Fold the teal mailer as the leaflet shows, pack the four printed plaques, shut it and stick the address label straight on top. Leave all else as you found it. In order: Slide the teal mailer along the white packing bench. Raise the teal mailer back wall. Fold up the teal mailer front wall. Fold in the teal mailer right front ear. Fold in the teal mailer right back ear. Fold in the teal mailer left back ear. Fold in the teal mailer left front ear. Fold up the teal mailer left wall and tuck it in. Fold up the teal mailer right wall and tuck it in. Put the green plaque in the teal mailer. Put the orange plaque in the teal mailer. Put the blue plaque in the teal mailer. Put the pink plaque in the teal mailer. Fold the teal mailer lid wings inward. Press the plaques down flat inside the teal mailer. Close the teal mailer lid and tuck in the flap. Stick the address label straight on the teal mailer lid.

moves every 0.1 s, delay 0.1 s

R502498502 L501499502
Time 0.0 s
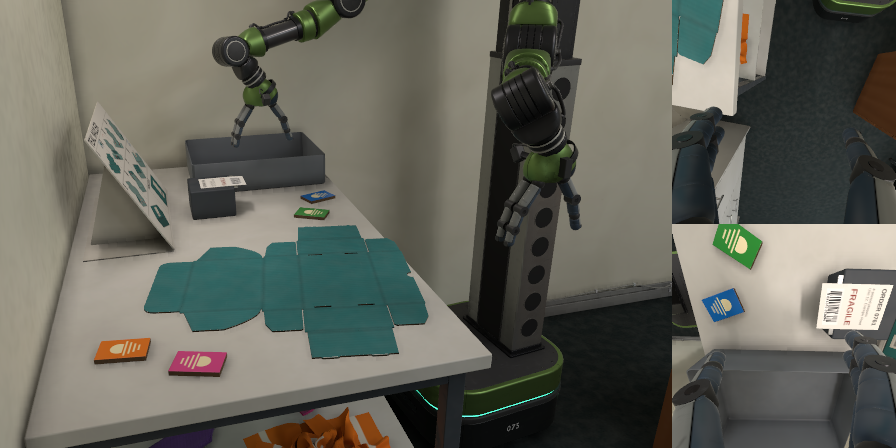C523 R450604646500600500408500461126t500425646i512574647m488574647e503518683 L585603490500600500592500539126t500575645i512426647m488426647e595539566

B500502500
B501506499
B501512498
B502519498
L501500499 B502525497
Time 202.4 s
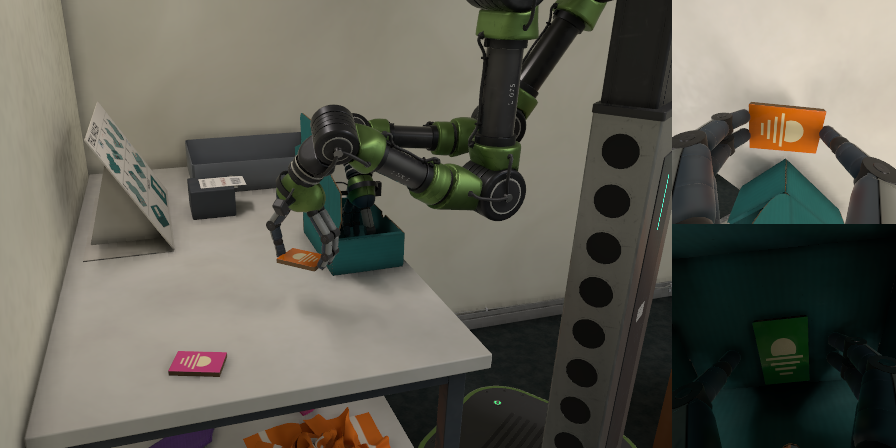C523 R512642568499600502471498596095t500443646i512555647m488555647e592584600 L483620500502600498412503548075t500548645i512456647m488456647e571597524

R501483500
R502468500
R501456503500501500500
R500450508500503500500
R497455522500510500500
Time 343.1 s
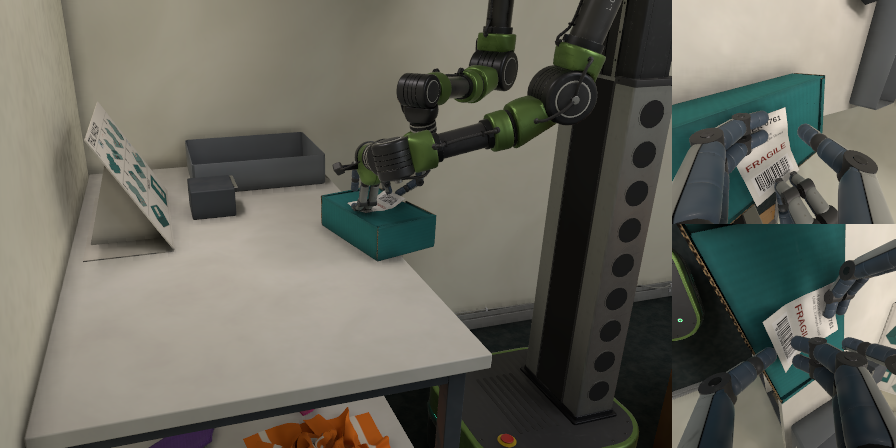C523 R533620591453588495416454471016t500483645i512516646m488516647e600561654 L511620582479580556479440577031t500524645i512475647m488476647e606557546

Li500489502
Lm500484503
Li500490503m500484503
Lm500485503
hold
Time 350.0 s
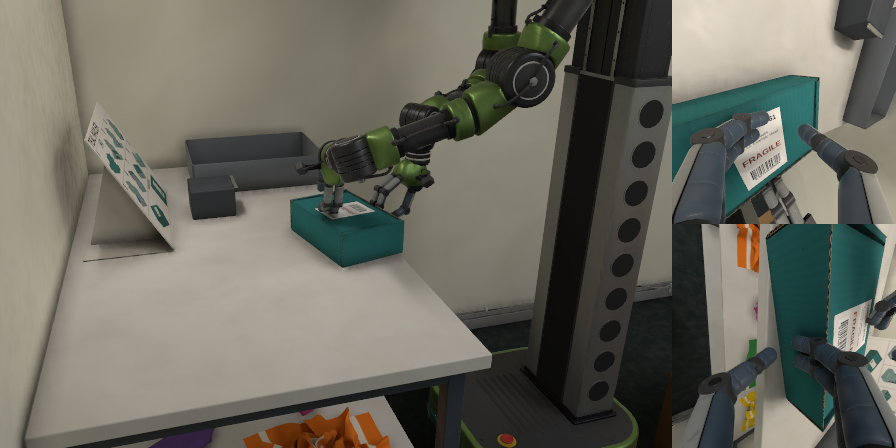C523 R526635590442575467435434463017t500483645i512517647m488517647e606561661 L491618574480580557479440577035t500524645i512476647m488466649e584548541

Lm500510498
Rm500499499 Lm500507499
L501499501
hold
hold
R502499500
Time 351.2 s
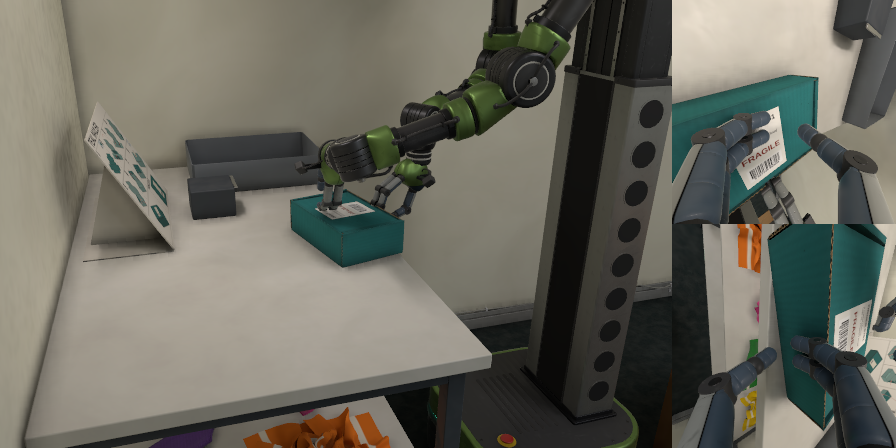C523 R527635590442575467435434463016t500483645i512516647m488516646e606561661 L491617574479580557478440577030t500524645i512477647m488477647e585548542

R491500494 L498500498499486500500
R490499494 L497500498499484500500
R490499494 L497499498499484500500
L497499499500486500500
R501498501 L499501499
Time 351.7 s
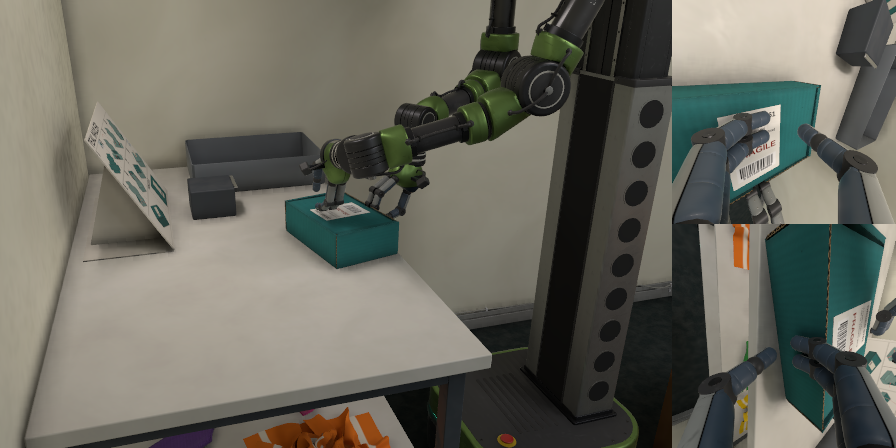C523 R523635587442575467435434463016t500483645i512516647m488516646e603561658 L489617573468580550462441571030t500524645i512477647m488477647e594553544

R508495506 L500503500500495501500
R513490515 L501507500
R516485524 L502511501
R511477535 L502511501
R505471543 L501508501
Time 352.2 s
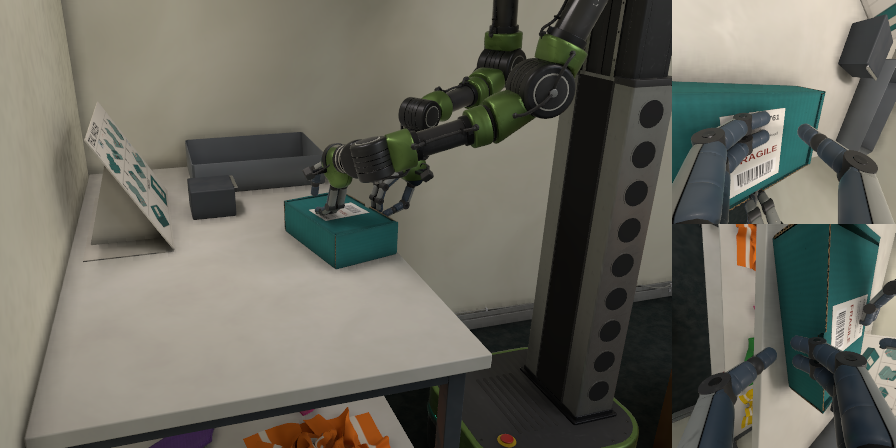C523 R527631595443575467435434463016t500483645i512516647m488516646e610560664 L489621573465580549459440569029t500524645i512477647m488478647e595553544

R499470543
R497474538 L501502501m500498500
R496482527 L502496502
R498489516 L505491504i500497501m500496501
L512488507
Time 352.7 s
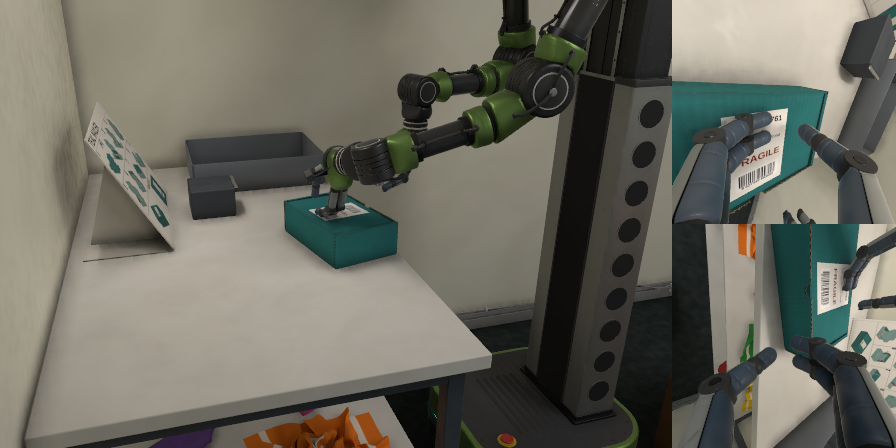C523 R526621609443575467435434463016t500483645i512516647m488516646e619558667 L490620573465580549459441569029t500524645i512477647m488477646e596554544

L518489510i500499500m500499500
R501499501 L521496511
L519504511m500501500
L514510507
L508512504
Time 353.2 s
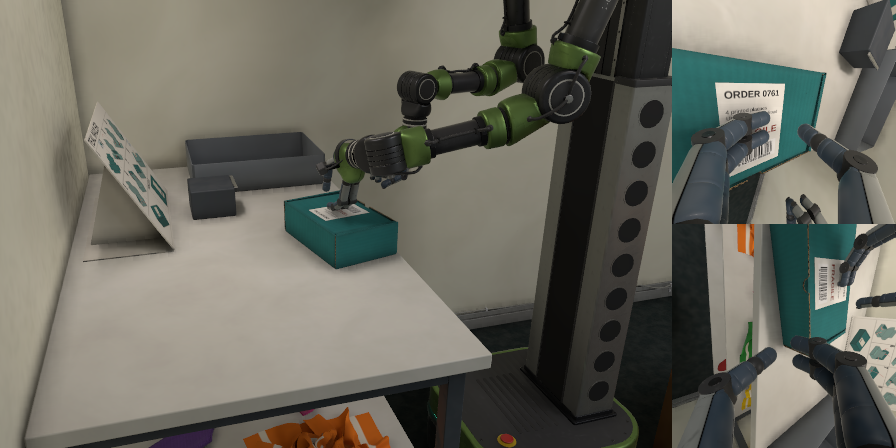C523 R526620610442575467435434463016t500483645i512516647m488516646e620558667 L497619577465580549460440569030t500524645i512477647m488477647e604557546

L504510502
L502506501
L502502501
L502498502m500497501
L505493503
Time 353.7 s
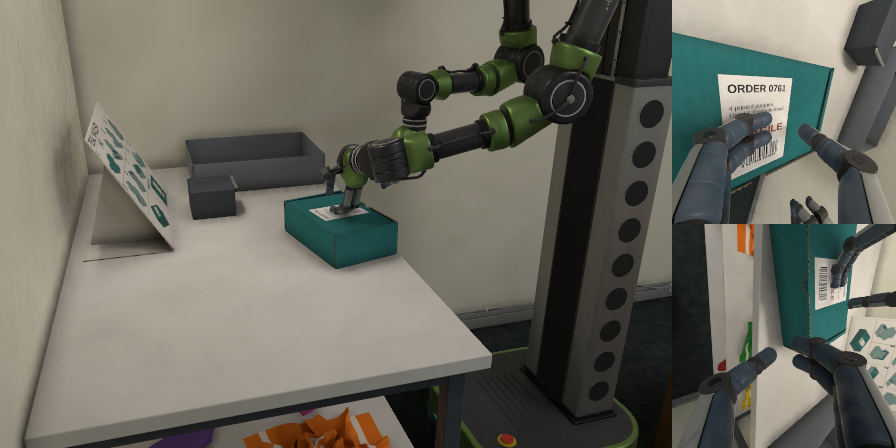C523 R526620610442575467435434463016t500483645i512516647m488516646e620558667 L498621577465580549460440569028t500524645i512479646m488479646e605557547

L509488505m500496501
L516488509m500498500
R502499500 L520492512m500500499
L520502511m500501500
L515509508
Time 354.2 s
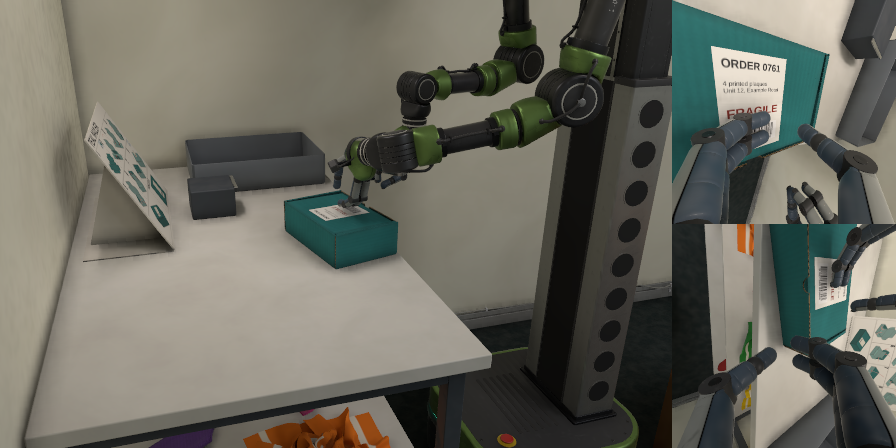C523 R526620610442575467435434463016t500483645i512516647m488516646e620558667 L504618581465580548459441569030t500524645i512477646m488477646e613559548

L509512505
L505512503
L502508501
hold
L501499501
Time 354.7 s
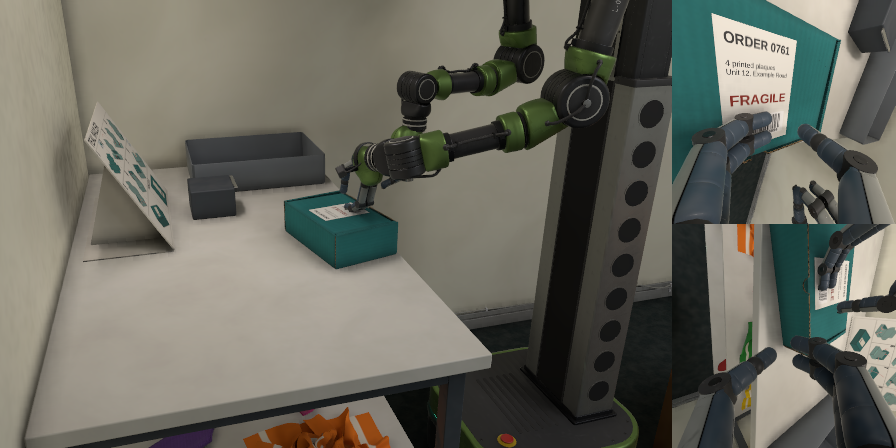C523 R526620610442575467435434463016t500483645i512516647m488516646e620558667 L506622582465580549460440569027t500524645i512479646m488480646e614559548

L501493501m500496501
L502482499m500495501
L505473494m500497500
L510468484m500499500
L516468475m500501500
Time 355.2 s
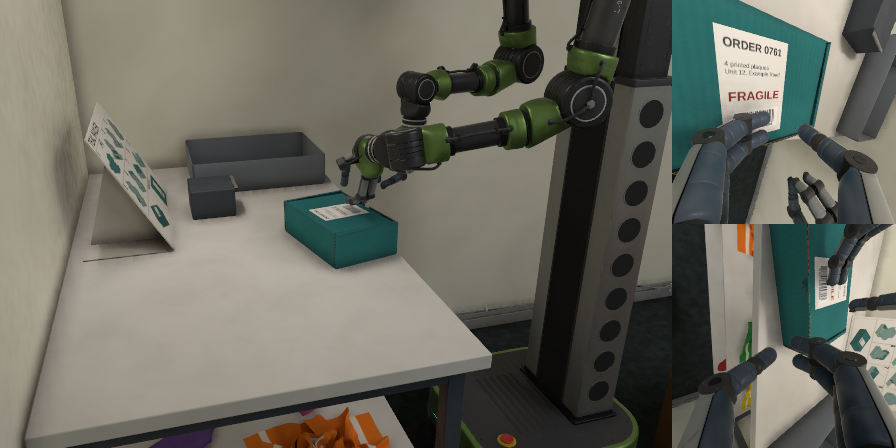C523 R526620610443575467435434463016t500483645i512516647m488516646e620558667 L507614580465580549460440569030t500524645i512477646m488476647e617560548

L518472471
L517477473
L512485482
L506493491
hold
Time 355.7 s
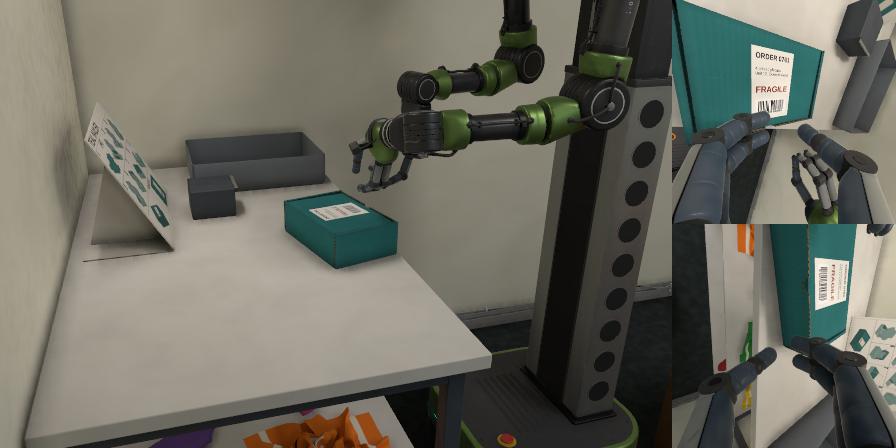C523 R526620610442575467435434463016t500483645i512516647m488516646e620558667 L513606570465580549460440569030t500524645i512477646m488477647e623561548

hold
hold
R502495504t500495500i500505500m500504500 L507496495t500504500i500496500m500496500
R502491507t500487500i500513500m500513500 L513492490t500513500i500488500m500488500
R503486511t500479500i500520500m500520500 L521488484t500520500i500480500m500480500
R503483513t500478500i500522500m500522500 L525486480t500518500i500482500m500482500
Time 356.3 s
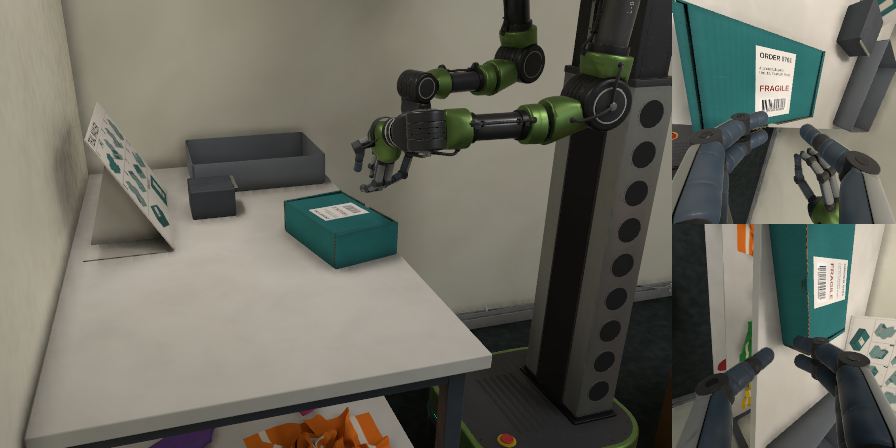C523 R526619611443575467435434463032t500475645i512524647m488524646e621558668 L515604568465580549460440569045t500532646i512470647m488470647e626561548

R503481514 L527485478
R503480515 L527485478
R503480515 L527485478
R503481515 L528485477
R503481515i500501500m500501500 L528485477
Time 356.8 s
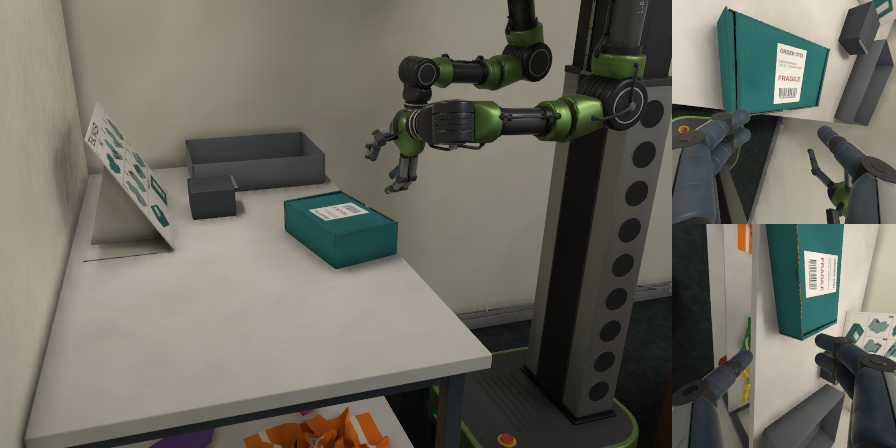C523 R528611617443575467435434463069t500456645i512542647m488542646e626557668 L526598559465580549460440569074t500546646i512455647m488455647e634561550

R503481515 L527485478
R503483514 L524486481
R503485511 L521488484
R502491507 L513493490
L507497495
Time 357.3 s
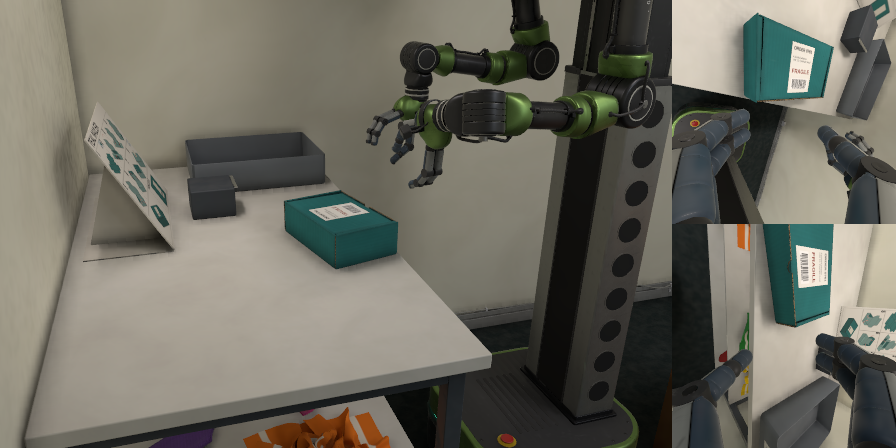C523 R529603623443575467435434463069t500456645i512543647m488543646e629556667 L536592550465580549460440569074t500546646i512455647m488455647e638561553

hold
hold
hold
hold
hold
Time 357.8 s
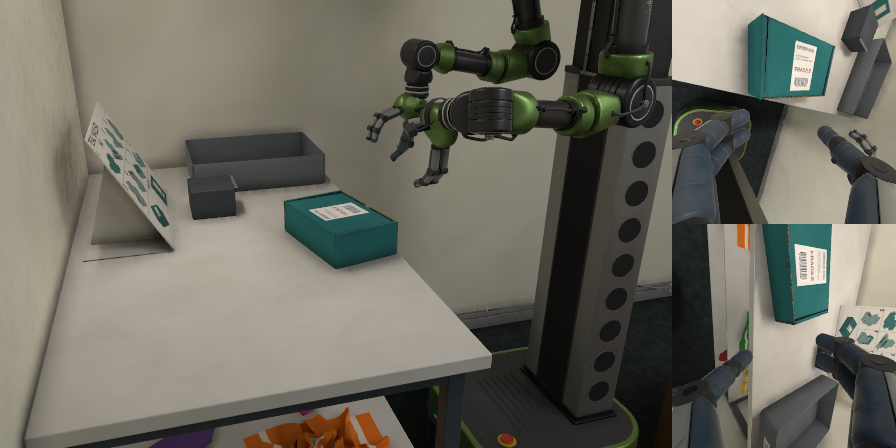C523 R529603623442575467435434463069t500456645i512543647m488543646e629556667 L537592549465580549459440569074t500546646i512455647m488455647e638561553

hold
hold
hold
hold
hold
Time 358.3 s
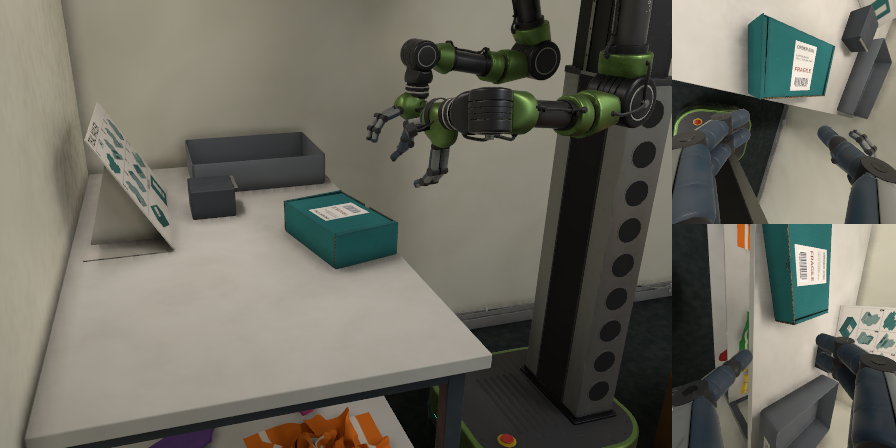C523 R529603623442575467435434463069t500456645i512543647m488543646e629556667 L537592549465580549459440569074t500546646i512455647m488455647e638561553

done
